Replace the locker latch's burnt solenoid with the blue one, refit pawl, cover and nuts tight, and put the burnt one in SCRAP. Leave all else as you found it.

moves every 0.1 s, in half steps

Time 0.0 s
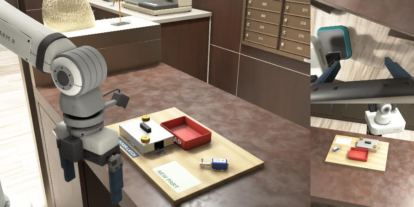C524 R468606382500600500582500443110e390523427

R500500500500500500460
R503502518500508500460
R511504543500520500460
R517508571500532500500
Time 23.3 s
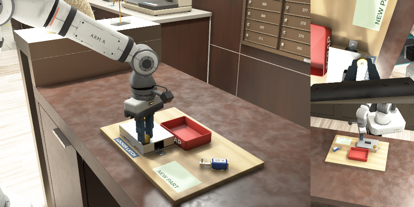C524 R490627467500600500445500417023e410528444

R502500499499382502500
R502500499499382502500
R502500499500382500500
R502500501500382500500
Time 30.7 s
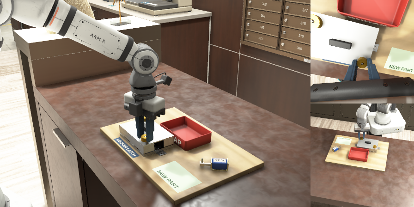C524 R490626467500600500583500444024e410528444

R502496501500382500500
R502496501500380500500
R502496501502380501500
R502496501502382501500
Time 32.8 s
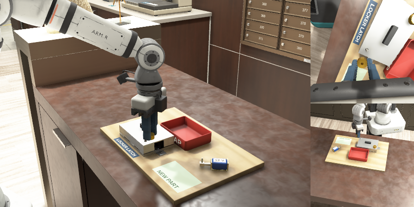C524 R494622460499600500557500582024e410528442

R525526457499616498500
R522536460498614499500
R518550468498608499500
R513558477500596500500
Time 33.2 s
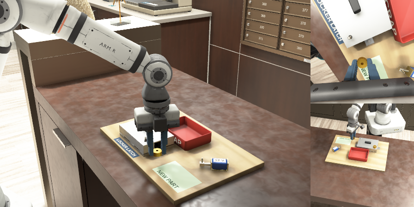C524 R499631452500600500599500513024e416530440

R506548487500558500500
R501532496500520500500
R500514500
hold
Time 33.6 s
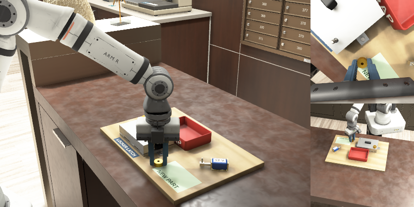C524 R499637451500600500600500496023e420532440

R500502500
hold
R500502500500500500510
hold
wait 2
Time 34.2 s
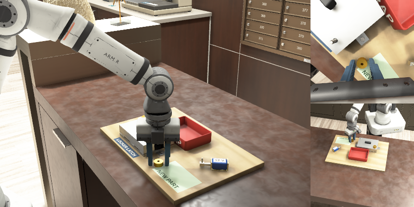C524 R499637451500600500600500496033e420532440

R500496500
R500484500
R499468502500502500500
R498454508498514499500
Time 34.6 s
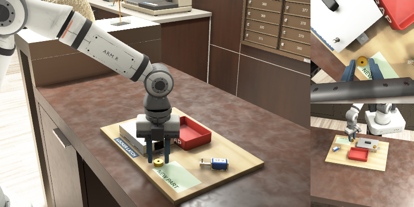C524 R499634451500600500600500495033e418531440

R497448518498530499504
R491448545500554500500
R485450575500576500500
R481466594500588500500
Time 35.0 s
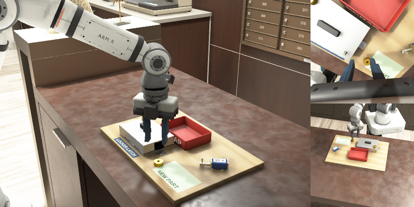C524 R497623460500600500591500458037e413529443

R481482603500594500500
R480492607500598500500
R478498606500598500500
R479502602500594500500
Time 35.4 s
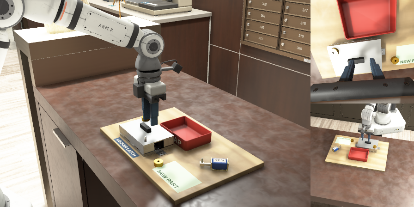C524 R493620484500600499540499408038e413530450

R482502593500588500500
R486500571502566499500
R491498545502542499500
R496498522502524501500
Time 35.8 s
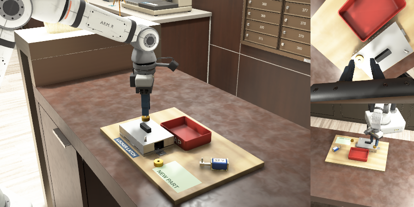C524 R490620499500600500491500400037e414531456

R497500510500510500500
R499500504500504500500
hold
hold
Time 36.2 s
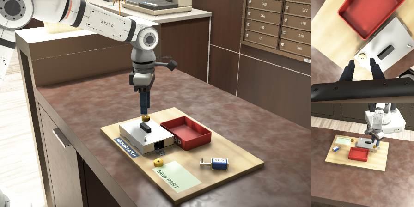C524 R489620501500600500485500401037e414531457

R501520498
R501538498
R500538500
R500524500
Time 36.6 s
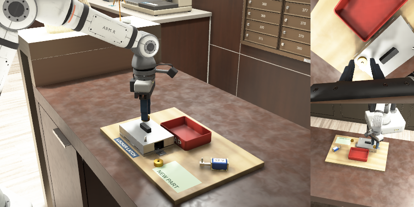C524 R489626501500600500485500401037e416532458

R498510499
hold
hold
R500498500500500500463
hold
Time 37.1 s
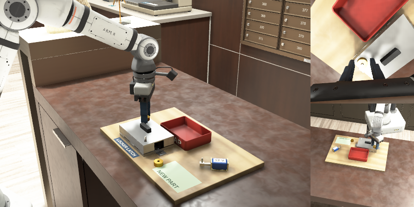C524 R489628501500600500485500401037e416533458

R500500500
hold
hold
hold
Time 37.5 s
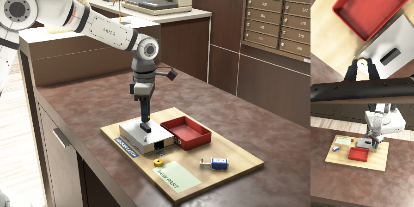C524 R489627501500600500485500401024e416533458

hold
hold
R500500500502456501500
R500500500502410501500
R500500500500394500500
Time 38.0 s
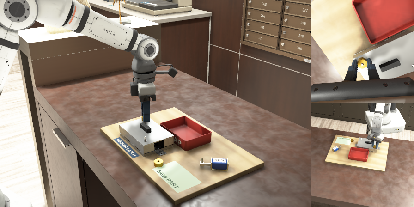C524 R489627501500600500528500404022e416532458

R500500500500396500500
R500500500500396500500
R500500500500394500500
R500500500500394500500
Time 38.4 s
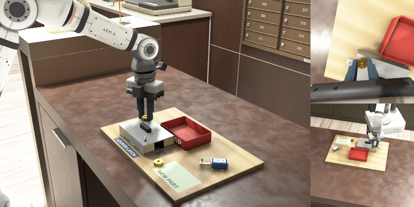C524 R489627501500600500588500453022e416532458

R500500500500394500500
R500500500500394500500
R500500500500394500500
R500500500500394500500
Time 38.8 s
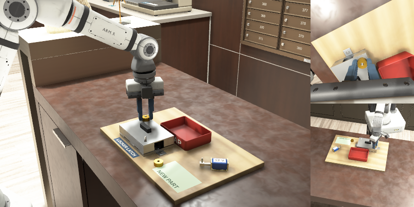C524 R489627501500600500595500530022e416532458

R500500500499394502500
R500500500499396502500
R502500501501396502500
R502498501501394502500
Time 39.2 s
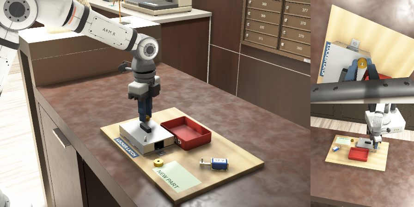C524 R489627501500600500545500589022e416532458

R502498501500394500500
R502498501500394500500
R502498501500402500511
R502498501500438500500
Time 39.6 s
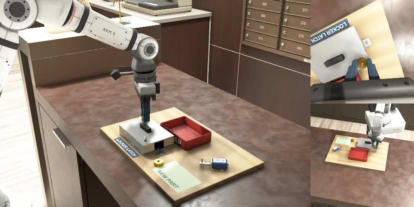C524 R489627501500600500474500596027e416533458

hold
hold
hold
hold
R500500500501550498500
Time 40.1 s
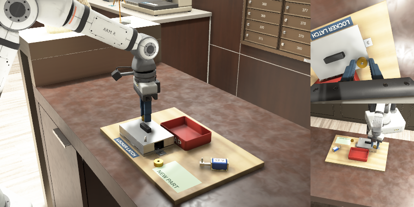C524 R489627501500600500474500597033e416533458

R500500500501600498500
R500500500500616500500
R500500500500618500500
R500500500500620500500
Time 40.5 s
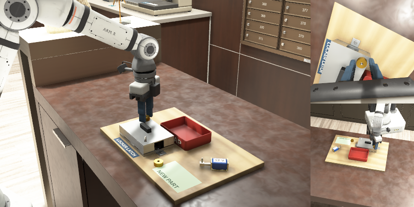C524 R489627501500600500558500581033e416533458

R498500499500618500500
R501500498500618500500
R501500498498618499500
R500500500498618499500
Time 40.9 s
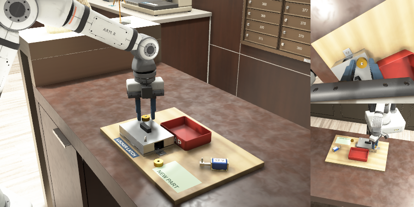C524 R489627501500600500600500506033e416533458

R499500502500620500500
R500500500501620498500
R501500498498618499500
R498500499500618500500
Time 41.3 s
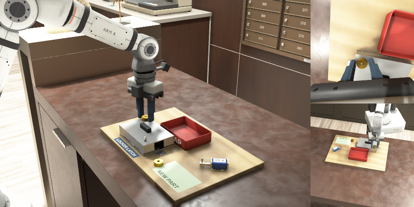C524 R489628501500600499567500425033e416533458

R500500500500618500500
R500498500500618500500
R500500500500618500500
R500500500500620500500
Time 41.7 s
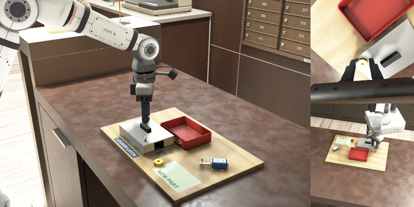C524 R489628501500600500483500401033e416533458

R500500500498620499500
R500500500498618499500
R500500500500618500500
R498500499501618498500
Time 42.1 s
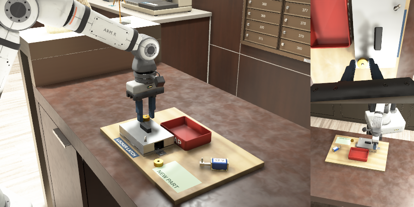C524 R489628501499600500412500452033e416533458

R500500500501618498500
R500500500500618500500
R500500500500620500500
R500500500498620499500
